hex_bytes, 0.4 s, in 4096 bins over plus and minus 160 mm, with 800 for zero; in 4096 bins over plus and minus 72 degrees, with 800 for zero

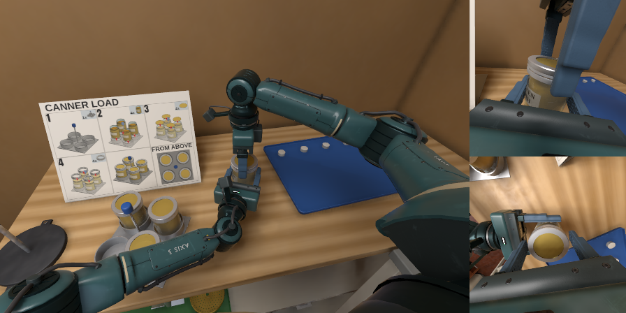R 22 392 437, 1 100 -1, 4 1 100, 81. L 30 434 451, 25 0 97, 97 0 -25, 67. Base. Head -27 40. Camera 546, 0 65 76, 100 0 0

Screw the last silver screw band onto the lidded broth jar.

7E78077EC7FE8033144308008008008008008007C1800800800800800
